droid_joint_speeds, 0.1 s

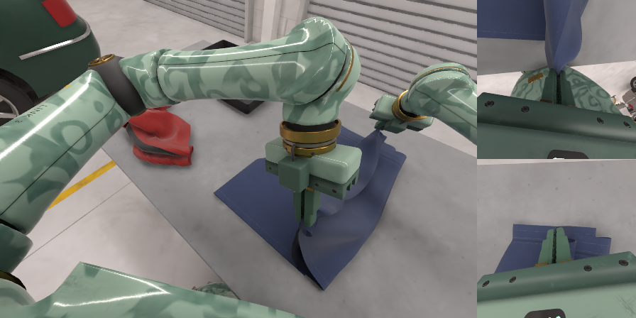R joints 77 47 -65 93 77 -97 87, 646 -313 887, 49 -15 -86, -27 -96 1, 3. L joints 94 8 -76 110 142 -104 102, 295 -70 980, -42 -23 -88, -46 -78 42, 4. Torso joints 247. Base. Head 12 54. Camera 177 14 1270, 57 12 -81, 20 -98 0

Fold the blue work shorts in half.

[0.06, -0.11, -0.07, -0.07, 0.01, -0.19, 0.07, 1.00, -0.12, 0.15, 0.04, 0.09, -0.06, 0.02, -0.10, 1.00, 0.000, 0.000, 0.000, 0.00, 0.00, 0.00]
